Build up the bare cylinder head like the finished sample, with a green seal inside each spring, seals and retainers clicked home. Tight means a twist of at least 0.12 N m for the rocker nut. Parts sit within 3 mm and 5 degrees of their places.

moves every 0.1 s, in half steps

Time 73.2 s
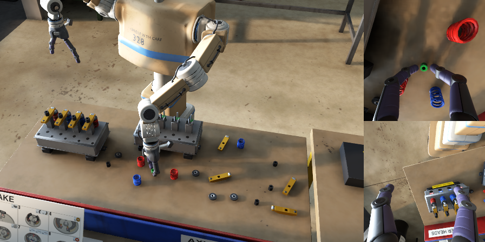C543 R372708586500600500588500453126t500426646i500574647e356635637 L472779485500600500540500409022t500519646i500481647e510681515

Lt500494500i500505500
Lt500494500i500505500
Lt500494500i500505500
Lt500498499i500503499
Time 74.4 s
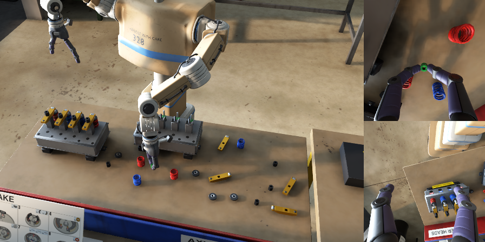C543 R372708586500600500588500453126t500426646i500574647e356635637 L471772488500600500542500409010t500513646i500486646e513676513

L498420562500478500500
L498416568500472500500
L496414569502468501500e513442506
L496418569502468499500e503434513
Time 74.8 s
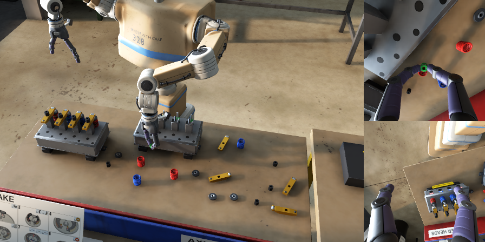C543 R373708586500600500588500453126t500426646i500574647e356635637 L470755502499600499558500418010t500513646i500486646e520665513

L497420572502468499500e497428520
L496420574502468499500e498428524
L496420576502468499500e497432526
L494426581502470499500e494438529
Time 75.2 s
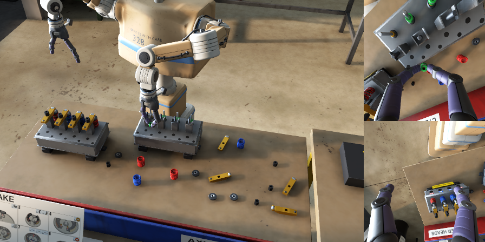C543 R372708586500600500588500453126t500426646i500574647e356635637 L469739516500600499575499434010t500513646i500486646e520650517

L495432588502470501500e491440533
L494458590502476499500e485462525
L494496590502488499500e472492513
L494526575e466512503
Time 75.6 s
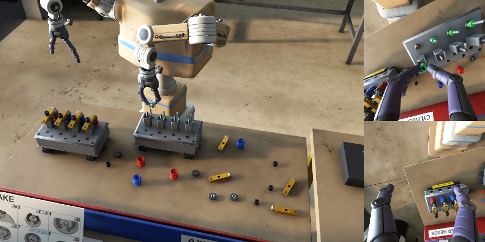C543 R372708586500600500588500453126t500426646i500574647e356635637 L468731535500600499584499446010t500513646i500486646e517642523

L497540549
L502536523
L504520509
L503506505
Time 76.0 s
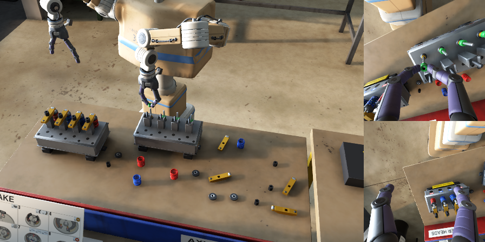C543 R372708586500600500588500453126t500426646i500574647e356635637 L467738541501600499585499447010t500513646i500486646e512646522

hold
hold
hold
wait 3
L502502501
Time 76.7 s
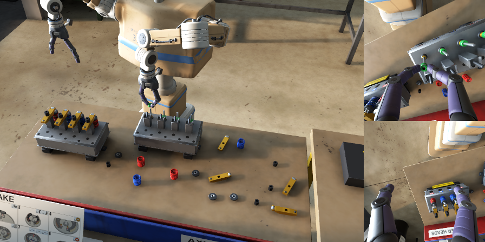C543 R372708586500600500588500453126t500426646i500574647e356635637 L467738541500600500584500446010t500513646i500486646e512646522

L502506499
L504510499
L504514501
L504526501
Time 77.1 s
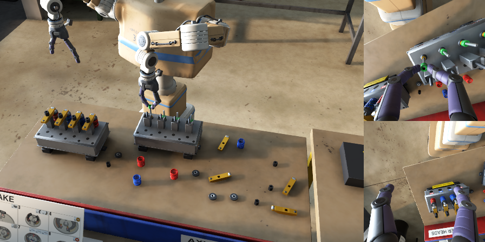C543 R372708586500600500588500453126t500426646i500574647e356635637 L467741541500600500584500446010t500513646i500486646e512648521

L502538501
L504544501
L504542501
L504530501
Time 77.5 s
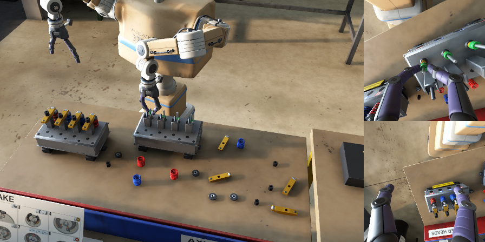C543 R372708586500600500588500453126t500426646i500574647e356635637 L467750541501600500584500447010t500513646i500486646e509654520

L502514501
hold
hold
hold
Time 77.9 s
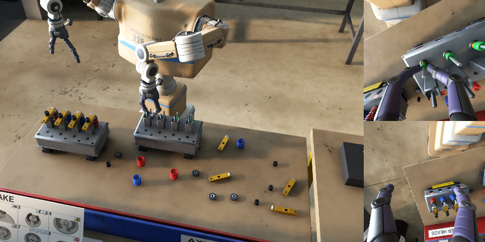C543 R372708586500600500588500453126t500426646i500574647e356635637 L467752541500600500584500446010t500513646i500486646e508655519

Lt500496499i500506498
Lt500500499i500501500
Lt500502500i500498500
Lt500504500i500496500
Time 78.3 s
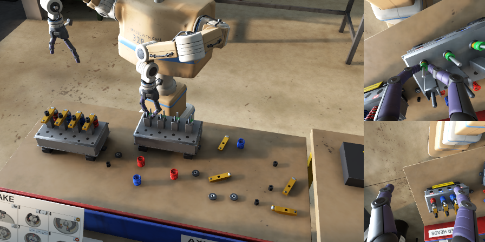C543 R372708586500600500588500453126t500426646i500574647e356635637 L467752541500600500584500446013t500515646i500485647e509655519

Lt500506500i500495500
Li500496500
hold
hold
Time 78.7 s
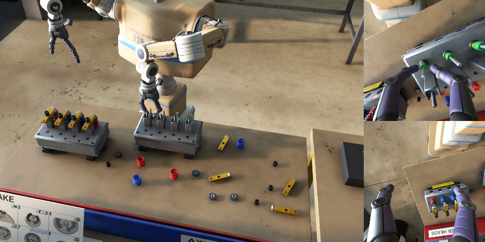C543 R372708586500600500588500453126t500426646i500574647e356635637 L467752541500600500584500446024t500521646i500480647e509655519

L503494503
L503488503
L501482502
L502482501
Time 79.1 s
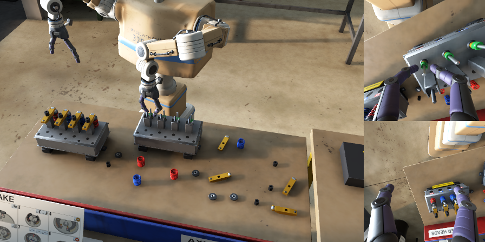C543 R372708586500600500588500453126t500426646i500574647e356635637 L467750541500600500584500446024t500521646i500480647e509654520

L502486501
hold
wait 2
Lt500495500i500505500
hold
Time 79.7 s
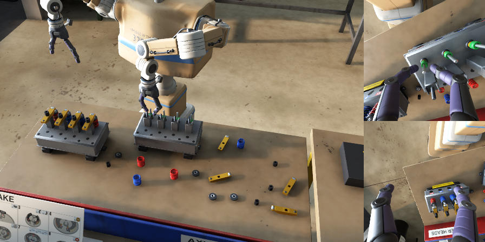C543 R372708586500600500588500453126t500426646i500574647e356635637 L467749541500600500584500446022t500520646i500481647e509653520

Lt500495500i500505500
Lt500495500i500505500
Lt500495500i500505500
Lt500495500i500505500
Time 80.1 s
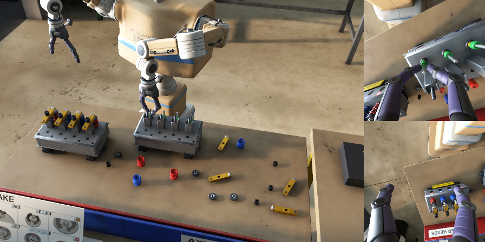C543 R372708586500600500588500453126t500426646i500574647e356635637 L467749541500600500584500446009t500513646i500487647e509653520

Lt500495500i500506500
Lt500499500i500506500
Lt500498499i500503499
Lt500494497i500509495
Lt500489495i500514492
Lt500488495i500516492
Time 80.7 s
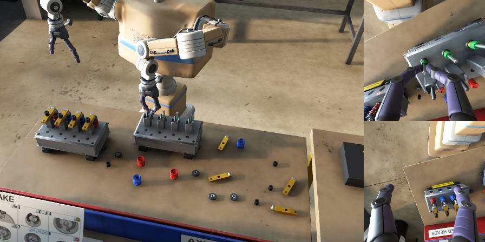C543 R372708586500600500588500453126t500426646i500574647e356635637 L467749541500600500584500446002t500510646i500491646e509653520

L504500501
L503506503
L503512503
L503518503
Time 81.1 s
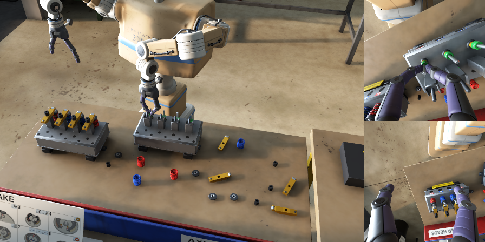C543 R372708586500600500588500453126t500426646i500574647e356635637 L467750541500600500585500447001t500510646i500492645e509654520

L504522501
L506526502
L506528502
hold
hold
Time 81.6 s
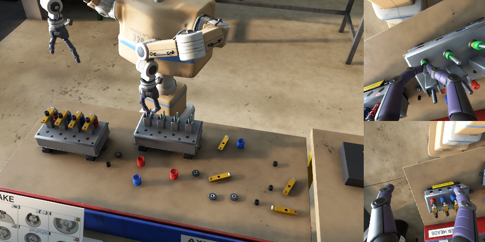C543 R372708586500600500588500453126t500426646i500574647e356635637 L467750541500600499585500447001t500510645i500493643e509655519

hold
L506506502t500494498i500507498e498498501
L506486502t500501500i500501500
L506474502t500502500i500498500
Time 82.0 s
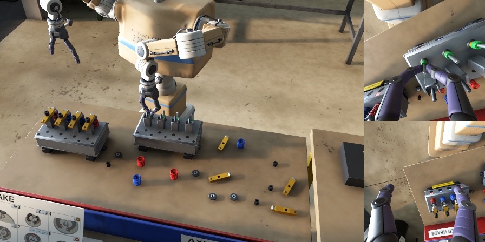C543 R372708586500600500588500453126t500426646i500574647e356635637 L467749541500600500584500446004t500511646i500490645e509653520

L504462501t500504500i500497499
L501448496t500512500i500490500
L498438483t500518500i500478501
L490446454i500483502
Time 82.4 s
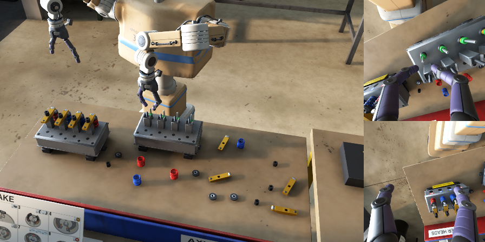C543 R372708586500600500588500453126t500426646i500574647e356635637 L466738538500600500584500446033t500526646i500476645e512647521

L481470426502502501500t500508500
L479498411502504501500
L479520409500504500500e486516496
L482534412498504501500
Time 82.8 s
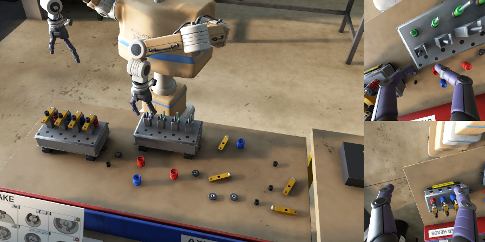C543 R372708586500600500588500453126t500426646i500574647e356635637 L461739520500600501583500445043t500531646i500470646e513648521

L484544413
L490554416498504501500
L493560419
L498568431498504501500
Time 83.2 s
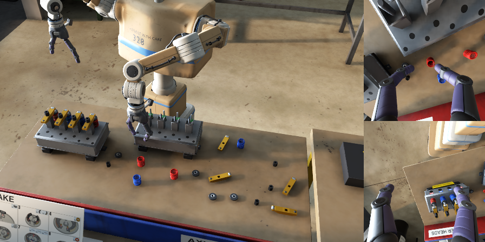C543 R372708586500600500588500453126t500426646i500574647e356635637 L459751502500600501582501443043t500531646i500470646e507656520

L501570442
L505562460498502501500
L504548476498502501500
L503530490
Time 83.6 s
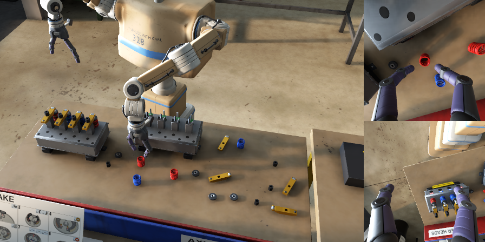C543 R372708586500600500588500453126t500426646i500574647e356635637 L459763495500600501581501441043t500531646i500470646e503667519

L501512496
hold
hold
L503498503
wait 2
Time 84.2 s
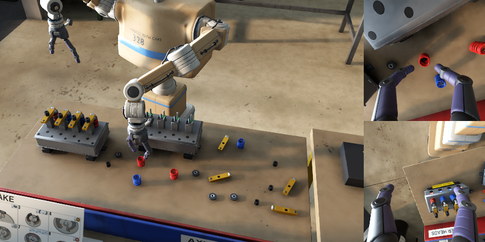C543 R372708586500600500588500453126t500426646i500574647e356635637 L459764494500600500581500441043t500531646i500470646e503668519

hold
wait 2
L503510503e496522501
L503526503500502500500e494538498
L505536504
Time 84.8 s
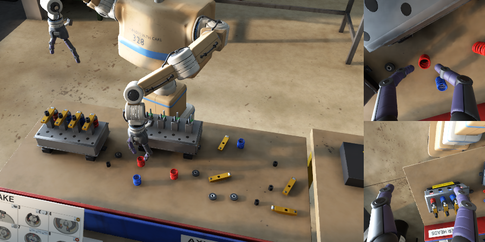C543 R372708586500600500588500453126t500426646i500574647e356635637 L459768494500600500581500441043t500531646i500470646e503672518

L504536501
L504530501498500499500
L503524503
L501512502
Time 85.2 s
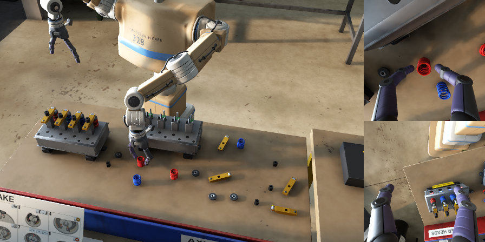C543 R372708586500600500588500453126t500426646i500574647e356635637 L459774494500600500581500441043t500531646i500470646e502677519

L501506502
hold
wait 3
Lt500495500i500504500
hold
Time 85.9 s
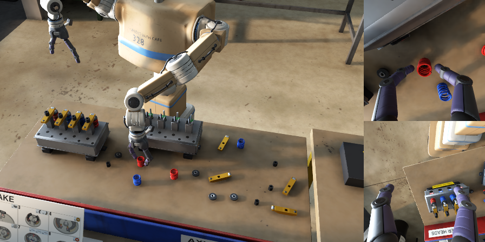C543 R372708586500600500588500453126t500426646i500574647e356635637 L459775494500600500580500441042t500530646i500471646e501678519

Lt500495500
Lt500495500i500504500
Lt500495500
Lt500495500i500504500
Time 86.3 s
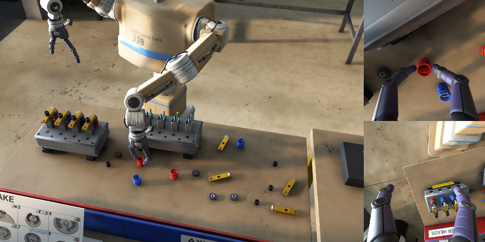C543 R372708586500600500588500453126t500426646i500574647e356635637 L459775494500600500581500441030t500523646i500476646e501678519

Lt500495500i500504500
Lt500497499
Lt500492497i500512496
Lt500487494i500520492
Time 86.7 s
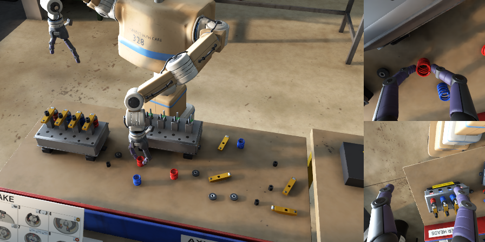C543 R372708586500600500588500453126t500426646i500574647e356635637 L459775494500600500580500441026t500520646i500477646e501678519

L503496503t500486494i500522491
L503484503t500485495i500522492
L502470507
L498452516
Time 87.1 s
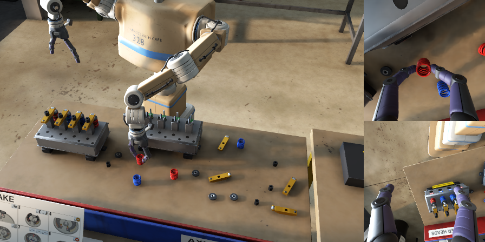C543 R372708586500600500588500453126t500426646i500574647e356635637 L459772495500600500581500441025t500520646i500478646e502676519

L495434526500498500500
L496420538
L499412548502498501500
L502410552502496501500
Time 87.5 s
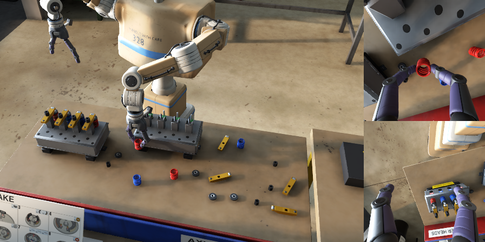C543 R372708586500600500588500453126t500426646i500574647e356635637 L457754503499600499581500442025t500519646i500478646e506665518

L506412554
L509414558e510436515
L510418561502498499500e511430522
L515420566502496499500e514430525
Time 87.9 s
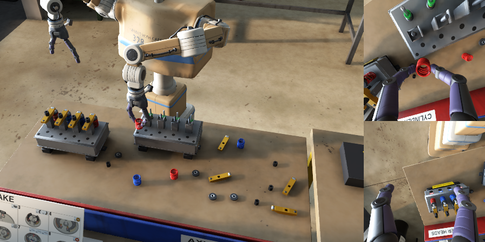C543 R372708586500600500588500453126t500426646i500574647e356635637 L458737515499600499583500444025t500519646i500478646e510651520

L520426570502496499500e518436524
L525436577e521448520
L527452584502498499500
L529490583502496499500
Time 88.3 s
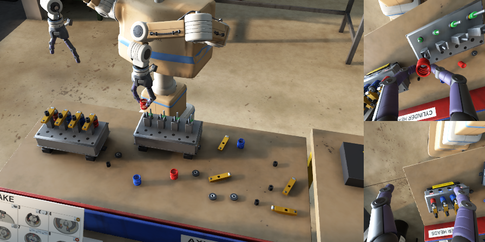C543 R372708586500600500588500453126t500426646i500574647e356635637 L463725531500600499584500445025t500519646i500478646e515640524

L531520577
L525540554
L514540531502498501500
L508528517
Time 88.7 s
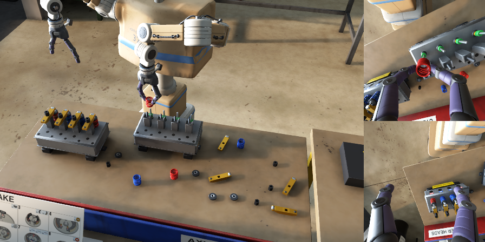C543 R372708586500600500588500453126t500426646i500574647e356635637 L467733541500600500585500447025t500519646i500478646e514644522

L504512507
hold
hold
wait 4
L504500499
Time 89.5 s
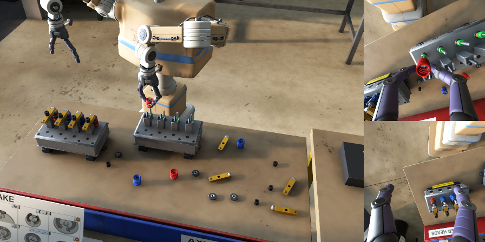C543 R372708586500600500588500453126t500426646i500574647e356635637 L467734541500600500585500447025t500519646i500478646e514645522

L504506499
L504510499
L504514501
L504524501
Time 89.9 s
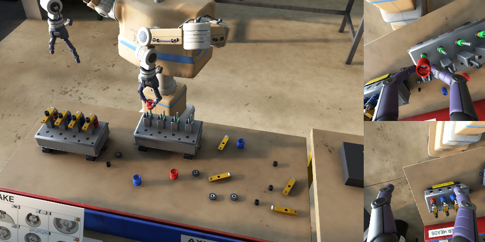C543 R372708586500600500588500453126t500426646i500574647e356635637 L467737541500600500585500447025t500519646i500478646e514646521

L504534501e489518495
L502538501
L502538501
L503538503
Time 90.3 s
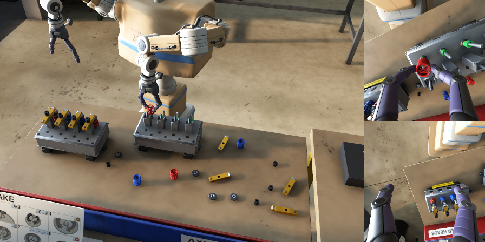C543 R372708586500600500588500453126t500426646i500574647e356635637 L467745541500600500585500447025t500519646i500478646e511651520

L503536503
L504526501
L502514501
hold
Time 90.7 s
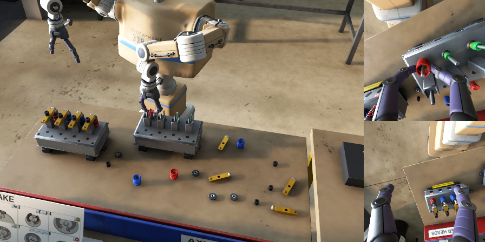C543 R372708586500600500588500453126t500426646i500574647e356635637 L468751541500600500585500447025t500519646i500478646e510655519

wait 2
Lt500489496i500517495
Lt500496499i500506499
Lt500501500i500499500
Lt500503500i500497500
Lt500505500i500496500
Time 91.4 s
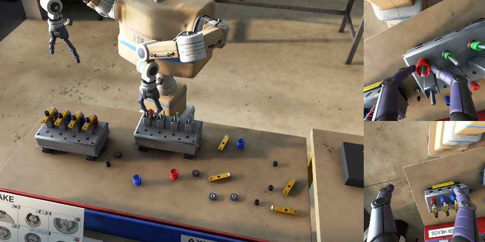C543 R372708586500600500588500453126t500426646i500574647e356635637 L467751541500600500585500447030t500522646i500475646e509655519

Lt500511500i500492500
Lt500509500i500494500
Lt500505500i500497500
L504496501
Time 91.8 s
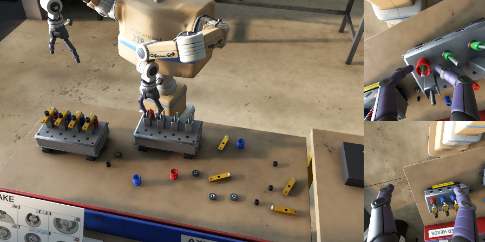C543 R372708586500600500588500453126t500426646i500574647e356635637 L467751541500600500585500447046t500531646i500469646e509656519

L504484501
L502466499
L505442497
L509426490
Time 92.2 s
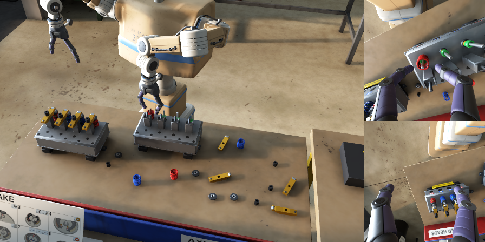C543 R372708586500600500588500453126t500426646i500574647e356635637 L468742540500600500585500447046t500531646i500469646e512651520

L521424462
L531438432500504500500
L541470410500510500500e560484494
L544504400501518498500e549502488
